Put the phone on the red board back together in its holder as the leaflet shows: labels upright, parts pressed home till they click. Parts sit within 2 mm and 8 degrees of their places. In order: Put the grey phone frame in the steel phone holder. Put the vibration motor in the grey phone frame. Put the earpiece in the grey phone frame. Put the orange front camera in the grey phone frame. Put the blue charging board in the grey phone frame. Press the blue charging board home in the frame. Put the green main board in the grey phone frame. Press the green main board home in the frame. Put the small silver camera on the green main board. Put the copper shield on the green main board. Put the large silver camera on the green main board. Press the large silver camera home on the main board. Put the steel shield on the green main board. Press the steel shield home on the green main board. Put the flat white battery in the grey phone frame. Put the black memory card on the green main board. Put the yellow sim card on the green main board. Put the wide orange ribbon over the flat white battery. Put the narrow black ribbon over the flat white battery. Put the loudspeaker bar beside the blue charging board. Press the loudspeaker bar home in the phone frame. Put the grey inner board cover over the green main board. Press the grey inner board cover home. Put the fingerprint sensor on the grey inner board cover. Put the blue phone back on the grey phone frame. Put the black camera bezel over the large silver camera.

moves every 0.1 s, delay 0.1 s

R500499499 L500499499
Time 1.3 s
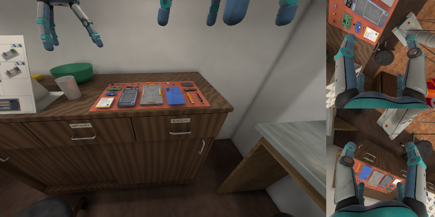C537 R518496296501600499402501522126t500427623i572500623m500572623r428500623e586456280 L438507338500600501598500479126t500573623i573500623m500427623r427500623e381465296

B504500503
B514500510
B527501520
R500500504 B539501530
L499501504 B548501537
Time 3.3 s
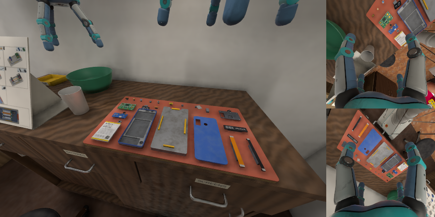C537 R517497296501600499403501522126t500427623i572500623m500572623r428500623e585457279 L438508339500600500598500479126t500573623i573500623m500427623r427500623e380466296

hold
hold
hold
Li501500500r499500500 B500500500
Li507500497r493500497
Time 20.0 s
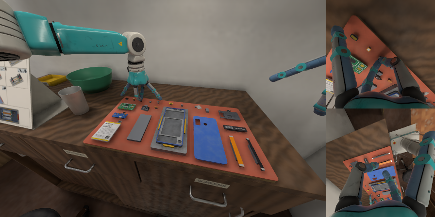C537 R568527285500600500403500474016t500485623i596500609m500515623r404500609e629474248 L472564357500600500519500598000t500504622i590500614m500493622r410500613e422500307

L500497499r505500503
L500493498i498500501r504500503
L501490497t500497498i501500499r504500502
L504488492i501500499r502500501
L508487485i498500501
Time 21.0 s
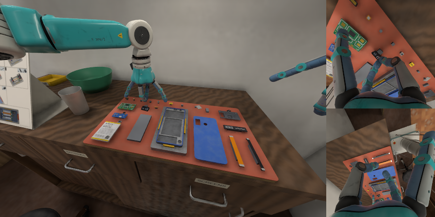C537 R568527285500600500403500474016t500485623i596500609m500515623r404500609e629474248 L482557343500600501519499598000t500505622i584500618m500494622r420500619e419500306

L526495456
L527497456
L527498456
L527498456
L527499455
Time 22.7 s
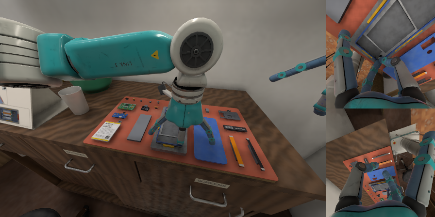C537 R568527285500600500403500474016t500485623i596500609m500515623r404500609e629474248 L510560298500600500519500598000t500505622i582500619m500494622r420500619e438511301

L500500500501500500500
L501502500
L501504499501500499500
L501505499
L500504499
hold
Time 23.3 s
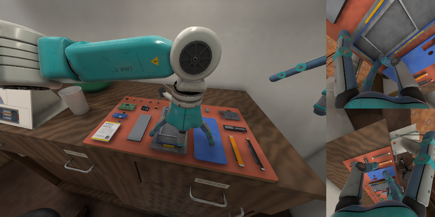C537 R568527285500600500403500474016t500485623i596500609m500515623r404500609e629474248 L510562298501600502519498598000t500505622i582500619m500494622r420500619e438512300

L500500499
Lt500496498m500507496
Lm500506497r501500501
Lt500495498i499500500m500508496r502500501
Lt500494497i498500501m500509495r503500502
Lt500493496i497500501m500511494r503500502
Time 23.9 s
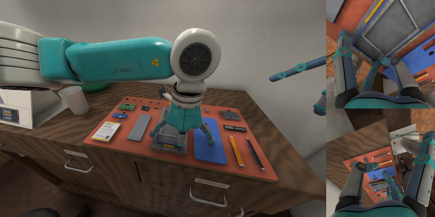C537 R568527285500600500403500474016t500485623i596500609m500515623r404500609e629474248 L510562298501600502519498598000t500504622i581500619m500494622r421500620e438512300

Li497500501m500512493
Lt500496497i502500499m500508495r497500498
L500499499t500502500i512500493m500501499r489500493
Lt500506501i514500491m500496501r484500490
L500498500i513500490r487500491
L500497500t500505502i508500493r491500493
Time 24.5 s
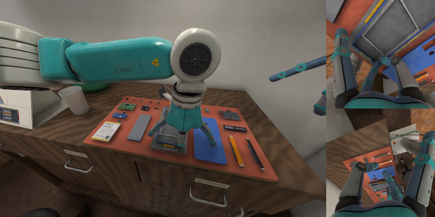C537 R568527285500600500403500474016t500485623i596500609m500515623r404500609e629474248 L510562298501600502519498598000t500506622i588500615m500493622r413500616e438512300

L500495499t500503501i505500496m500496501r496500496
L499491499m500498501r497500497
L499488499
L500487499
L500488500t500499500
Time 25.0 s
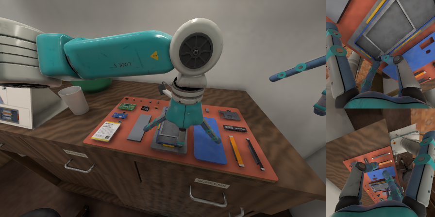C537 R568527285500600500403500474016t500485623i596500609m500515623r404500609e629474248 L510560298501600502519498598009t500511623i596500608m500489623r408500612e438511301

L500492500
hold
hold
L498501499t500496500m500505500r496500496
L495504500t500495500
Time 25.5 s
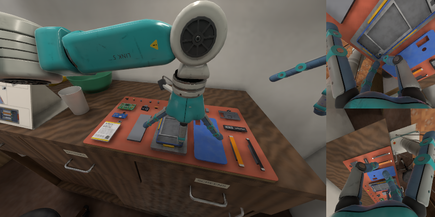C537 R568527285500600500403500474016t500485623i596500609m500515623r404500609e629474248 L510556298501600502519498598008t500510623i596500608m500489623r408500612e438510301

L493506500t500495500m500506500
L494507500500500501500t500499499m500503498
L495506500t500495498i499500501m500508496r497500497
L496505500499500500500t500491495i496500503m500513492r499500499
L497504500t500488493i495500504m500517489r502500502
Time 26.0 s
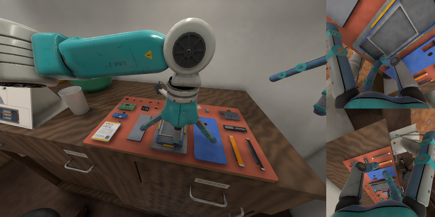C537 R568527285500600500403500474016t500485623i596500609m500515623r404500609e629474248 L507560299500600501519499598000t500505623i596500609m500495623r408500612e435511301

L498503499t500495497i495500504m500508496r506500504
L500501499t500498499i495500504m500504498r503500502
L502500499i495500504r501500500
L503499499t500498498i495500503r501500500
Li498500501m500504498
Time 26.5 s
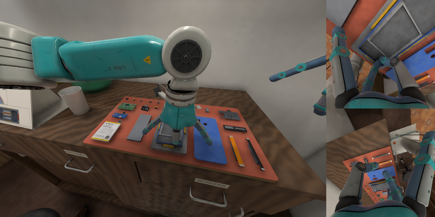C537 R568527285500600500403500474016t500485623i596500609m500515623r404500609e629474248 L507561299500600501519499598000t500505623i588500615m500495623r413500616e435512300

L502498499i499500501r501500501
L503498498
L503498498
L503499498i501500499
Li503500498
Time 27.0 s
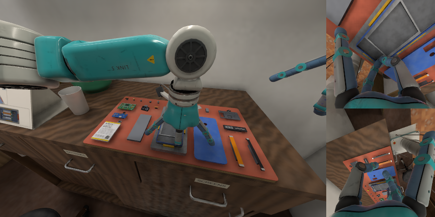C537 R568527285500600500403500474016t500485623i596500609m500515623r404500609e629474248 L508561298500600501519499598000t500505622i587500616m500495623r414500617e436512300

hold
Li501500499r500500499
Li501500499
Lt500498499m500503498r499500499
L500497500t500500499i503500498m500501498r496500498
L500495500t500505500i505500496m500495500r492500495
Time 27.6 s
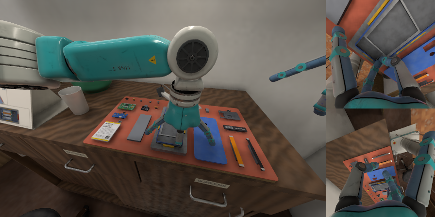C537 R568527285500600500403500474016t500485623i596500609m500515623r404500609e629474248 L509561298500600501519499598000t500505622i590500614m500495623r415500616e437512300

L500491499t500507501i506500495m500492501r491500493
L500487499t500506501
L501487499
L503488498t500501500r497500497
L503492498
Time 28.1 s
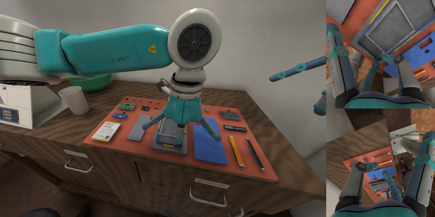C537 R568527285500600500403500474016t500485623i596500609m500515623r404500609e629474248 L509557298500600501519499598011t500513623i596500609m500488623r407500611e437510301

hold
Lt500499500m500501500
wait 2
L497503503
L495507506
L494510507
